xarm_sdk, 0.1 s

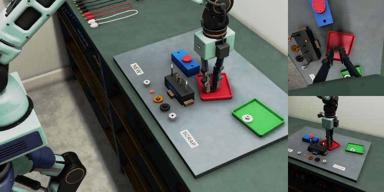R 604 -146 46, 1 0 -100, 100 -4 1, 21. Base. Camera 78 -808 761, 31 68 -67, 88 -47 -7
arm.set_servo_cartesian([603.6, -145.6, 46.3, 179.6, -0.3, 87.7])
arm.set_gripper_position(127)
base.move(0.0, 0.0, 0.0)

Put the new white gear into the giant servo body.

arm.set_servo_cartesian([603.8, -145.4, 46.9, 179.5, -0.3, 87.7])
arm.set_gripper_position(126)
base.move(0.1, 0.0, 0.0)
